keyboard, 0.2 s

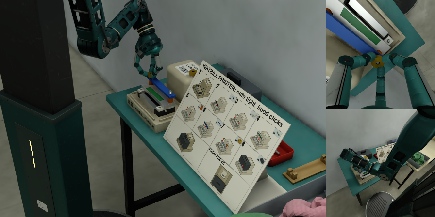R -50 862 1539, -1 100 0, -68 -1 74, 20, tips 0 -21 152, 10 6 149, -19 11 151. Base. Camera 994, 0 55 83, 100 0 0

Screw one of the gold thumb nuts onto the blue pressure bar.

> d1 f1 x13 thumb 0 -31 18 index 24 15 20 middle -32 22 27
